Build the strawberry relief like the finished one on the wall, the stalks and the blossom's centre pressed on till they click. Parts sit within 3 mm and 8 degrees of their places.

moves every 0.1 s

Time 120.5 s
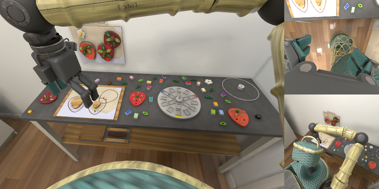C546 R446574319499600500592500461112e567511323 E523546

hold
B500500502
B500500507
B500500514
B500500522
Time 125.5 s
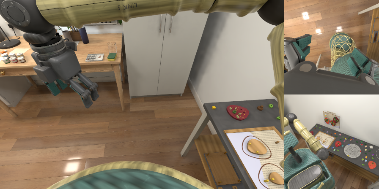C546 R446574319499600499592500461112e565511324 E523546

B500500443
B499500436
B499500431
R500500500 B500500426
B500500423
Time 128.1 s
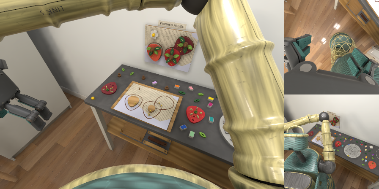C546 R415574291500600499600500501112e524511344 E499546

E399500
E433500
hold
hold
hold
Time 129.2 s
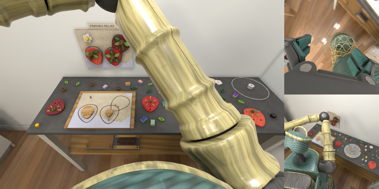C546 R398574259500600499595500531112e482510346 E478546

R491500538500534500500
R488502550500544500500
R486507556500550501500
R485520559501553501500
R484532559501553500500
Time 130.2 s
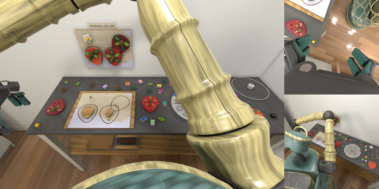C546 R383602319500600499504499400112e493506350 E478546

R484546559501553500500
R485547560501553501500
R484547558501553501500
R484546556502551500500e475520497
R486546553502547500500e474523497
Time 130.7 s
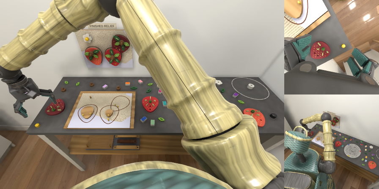C546 R375628351501600499418500443112e482516350 E478546

R488541543501539501500e478524499
R491534532501530501500
R494523518501518500500
R497512508501508500500
hold
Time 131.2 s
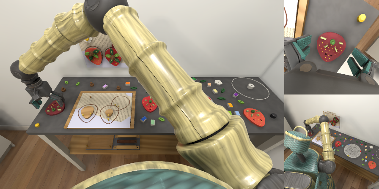C546 R371643367500600499401500488112e475526351 E478546

hold
R499500499
hold
hold
hold
hold
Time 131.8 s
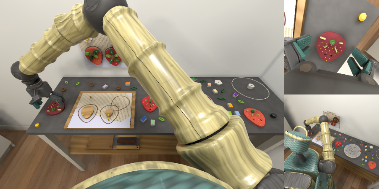C546 R371643367500600500401500488112e474526350 E478546

hold
R500506500
R501512501500499500500
R501517502
R500517502500499500500
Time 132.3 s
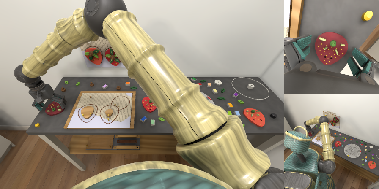C546 R371649367500600500401500487112e473529351 E478546

R500514500
R500510500
R500506500
R500503500
hold
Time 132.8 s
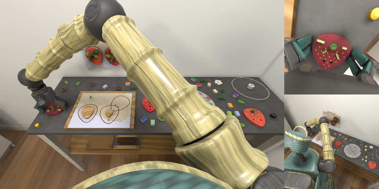C546 R371653367500600500401500487112e472532352 E478546

R501500500500500500480
hold
hold
hold
hold
hold
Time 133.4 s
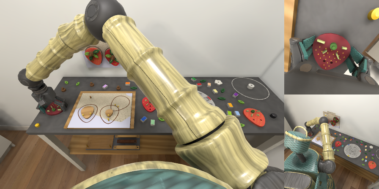C546 R371653368500600500401500487099e473532352 E478546

R500495500500500500490
R500488500
R500479500
R501474500500499500500
R506478501500494500500
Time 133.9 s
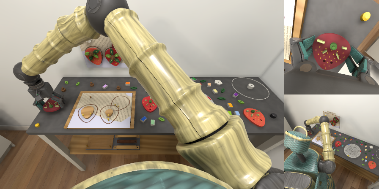C546 R371644368500600500401500485099e475528352 E478546

R515485503500487500500
R530493508500476500500e529490514
R543497512500465500500e541492522
R552499513499457500500e551497528
R556500515499453499500
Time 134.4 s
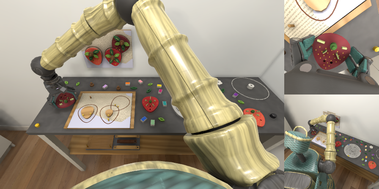C546 R392641373499600500427500431099e493523361 E478546

R557501515500452499500
R557500515500452499500
R558500515499452499500
R557500515499453499500
R558500515500452499500
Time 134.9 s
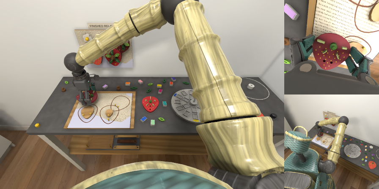C546 R424641381499600500510500401099e527527373 E478546

R557500515500452499500e561509510
R555501514499454499500e557510507
R551504513499457499500
R541508511500465499500
R531510508500474499500
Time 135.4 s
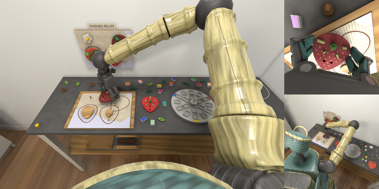C546 R450644388499600500577501436099e557533377 E478546

R518507505500484499500
R509504502500492499500
hold
R500500500
hold
hold
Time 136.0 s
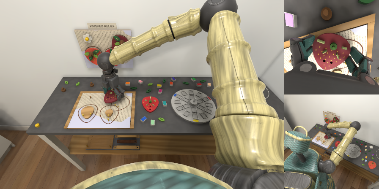C546 R454645389500600500584500445099e562535377 E478546

R499500500
hold
hold
hold
R505499495
R511500489
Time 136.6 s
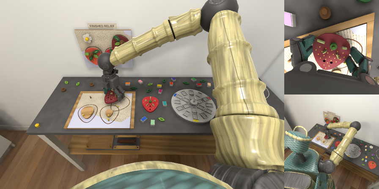C546 R456645388500600500583500445099e562534377 E478546

R518500483
R523500480
R520500483
R514501487
R507502494
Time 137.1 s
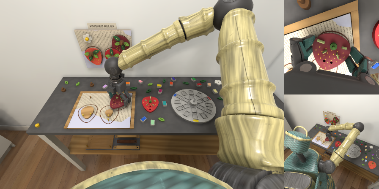C546 R465646379500600500583500445099e571533375 E478546

R502503498
R500503500500501500500
R500502500
hold
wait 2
R499500500
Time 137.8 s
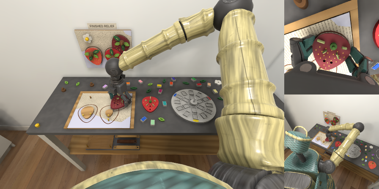C546 R465647379500600500583500444099e572533375 E478546

R499501500
R500502499
R500503499
R500503500
R500504500
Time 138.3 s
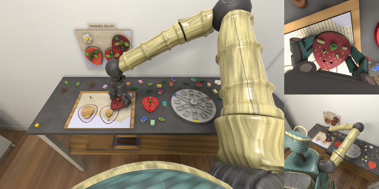C546 R465649380500600500583500444099e571534375 E478546

R500505500
R499505500
R499503499
hold
hold
R500502500500499500510
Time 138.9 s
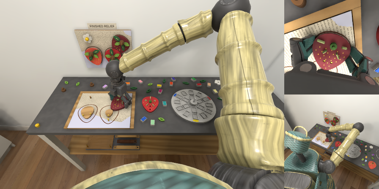C546 R465650379500600500583501444099e571534376 E478546

R500502500500499500508
hold
hold
hold
R500494500
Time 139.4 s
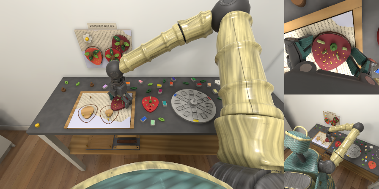C546 R465651380500600500583501445107e571535376 E478546

R500488500
R500479499
R501473500500501500460
R506474506499503500460
R513480513499506499460
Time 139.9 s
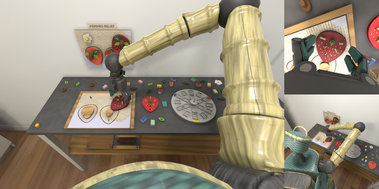C546 R466640381499600500582501443086e575530373 E478546

R526489526500512500460
R538496537500518500460
R548499545500521500500
R551500548500522500500
R550502547500522499500
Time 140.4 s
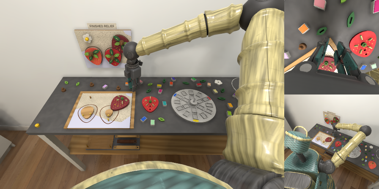C546 R487637401499600500560500420027e594532367 E478546

R545503544501521499500
R537506537501517499500
R529508527500513499500
R518507516500508500500
R508504508501504500500
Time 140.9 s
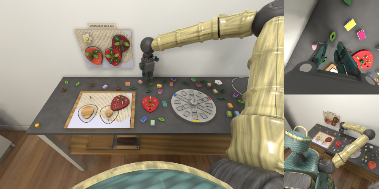C546 R506640418499600499535499406027e604536364 E478546

hold
R500500500
hold
R499500500
hold
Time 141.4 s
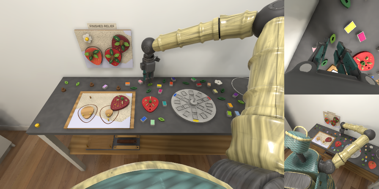C546 R507640419500600500533500406027e604536364 E478546

hold
hold
hold
R499506499
R498512499
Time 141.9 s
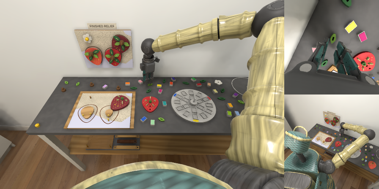C546 R506642419500600500534500406027e603536365 E478546

R498516500500499500500
R499517500
R500514500
R499509500
R499505499
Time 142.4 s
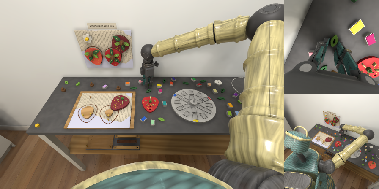C546 R506650419500600500534500406027e601539367 E478546

R499502499
hold
R500500500500500500485
hold
hold
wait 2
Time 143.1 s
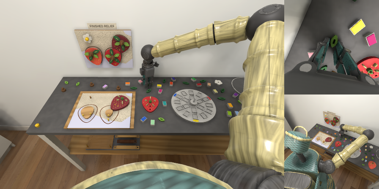C546 R506650419500600500534500406018e602540367 E478546

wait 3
R499500500500500500493
hold
hold
R500500499
hold
R500499499
R500494500
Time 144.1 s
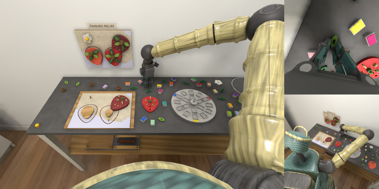C546 R506650419500600500534500406018e601540367 E478546

R500488500
R499479500
R498473499
R494474495500500499500
R487480490
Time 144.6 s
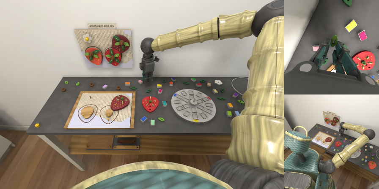C546 R505639418500600500534500406018e603535365 E478546

R475488481e487493503
R464495473500501500500
R457499467
R453499465
R452499464500501500500
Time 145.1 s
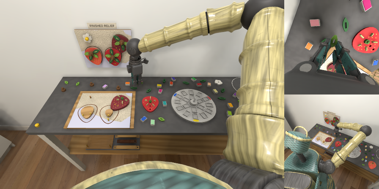C546 R486636404500600500533500406018e590529368 E478546

R452500464
R454501465
R456502467
R464504474
R474507480
